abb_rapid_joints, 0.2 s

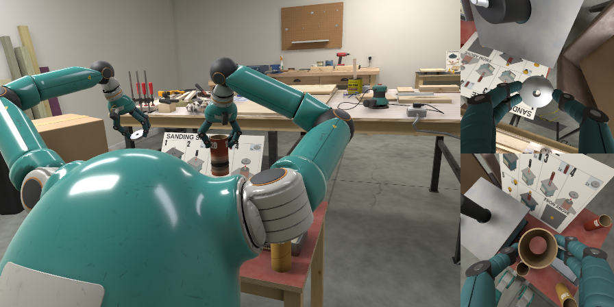R joints 124 42 -47 107 83 -100 142, 489 47 1014, 37 29 -88, 62 -78 0, 46, tips 0 -32 145, 12 32 147, -12 32 147. L joints 13 124 33 92 -62 74 127, 549 385 1014, 40 -11 -91, -20 96 -20, 46, tips 0 32 145, 12 -32 147, -12 -31 147. Torso joints 323. Base. Camera -422 -381 1279, 88 38 -29, 38 -92 -6
T_ROB_R: MoveAbsJ [124.3,41.6,-47.2,106.6,82.8,-100.1,142.3], vmax, fine, tool0;
T_ROB_R: g_MoveTo 46.1;
T_ROB_R: Set_thumb [0.0,-31.6,145.2];
T_ROB_R: Set_index [11.5,31.6,146.7];
T_ROB_R: Set_middle [-11.5,31.7,146.7];
T_ROB_L: MoveAbsJ [12.7,123.9,32.6,92.3,-62.4,73.6,126.8], vmax, fine, tool0;
T_ROB_L: g_MoveTo 46.3;
T_ROB_L: Set_thumb [0.0,31.9,145.4];
T_ROB_L: Set_index [11.5,-31.6,146.7];
T_ROB_L: Set_middle [-11.5,-31.4,146.8];
Set_torso [322.8];
Set_base [0.0,0.0,0.0];

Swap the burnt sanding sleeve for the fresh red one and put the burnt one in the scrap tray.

T_ROB_R: MoveAbsJ [119.5,48.7,-47.0,113.2,82.9,-99.6,145.0], vmax, fine, tool0;
T_ROB_R: g_MoveTo 31.3;
T_ROB_R: Set_thumb [0.0,-22.7,143.3];
T_ROB_R: Set_index [11.5,24.0,145.5];
T_ROB_R: Set_middle [-11.5,24.2,145.6];
T_ROB_L: MoveAbsJ [12.6,124.0,32.5,92.4,-62.4,73.5,126.9], vmax, fine, tool0;
T_ROB_L: g_MoveTo 31.4;
T_ROB_L: Set_thumb [0.0,18.0,142.4];
T_ROB_L: Set_index [11.5,-20.4,144.6];
T_ROB_L: Set_middle [-11.5,-20.4,144.8];
Set_torso [323.7];
Set_base [0.0,-0.1,0.0];
